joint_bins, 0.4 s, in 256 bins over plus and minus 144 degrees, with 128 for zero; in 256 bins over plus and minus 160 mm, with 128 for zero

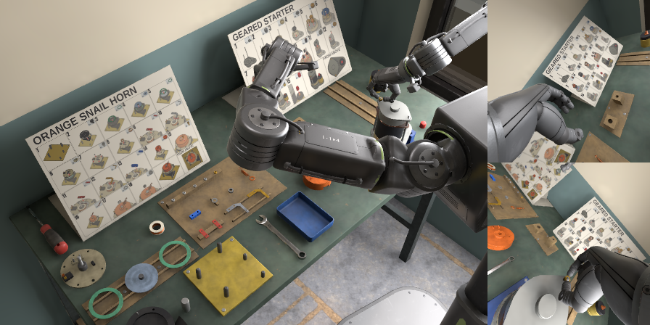R joints 106 38 -116 130 49 -58 80, 438 -52 183, 1 -2 -100, 89 46 0, 4, tips 14 27 90, 15 50 92, 6 38 53, -9 35 47, -18 35 43. L joints 124 61 -124 113 79 -51 42, 532 238 272, 0 0 -100, -97 26 0, 37, tips 13 -14 105, 20 -64 105, 6 -64 106, -8 -34 55, -18 -32 50. Torso joints 766. Base. Camera -352 811 1164, 59 -32 -74, -49 -87 -1

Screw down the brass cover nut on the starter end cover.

128 128 128 128 128 128 128 27 128 126 128 127 130 129 128 126 133 128 127 132 128 126 131 128 128 128 128 128 128 128 116 128 128 128 128 128 128 128 128 128 128 128 128 128 128 128 128 128 128 128
